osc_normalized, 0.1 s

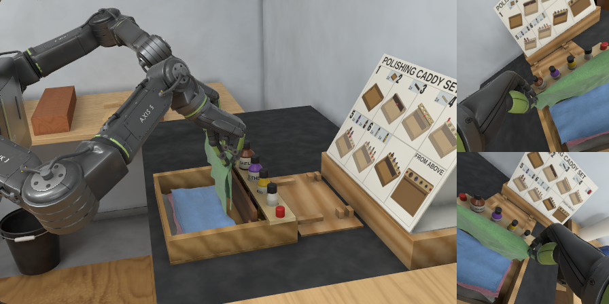R 547 -239 193, 1 6 -100, 100 2 1, 0, tips 16 47 123, 16 61 125, 6 45 63, -10 43 56, -22 42 51. L 544 -20 194, 1 -6 -100, -100 -3 -1, 0, tips 16 -47 122, 16 -62 124, 7 -45 63, -10 -43 56, -22 -42 51. Base. Camera 371 -1125 591, 19 90 -39, 97 -22 -5

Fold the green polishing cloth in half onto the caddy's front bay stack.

[0.000, 0.000, 0.000, 0.000, 0.000, 0.000, 1.00, 0.000, 0.000, 0.000, 0.000, 0.000, 0.000, 0.000, 0.000, 0.000, 0.000, 0.000, 0.000, 0.000, 0.000, 0.000, 0.000, 0.000, 0.000, 0.000, 0.000, 0.000, 1.00, 0.000, 0.000, 0.000, 0.000, 0.000, 0.000, 0.000, 0.000, 0.000, 0.000, 0.000, 0.000, 0.000, 0.000, 0.000, 0.000, 0.000, 0.000]
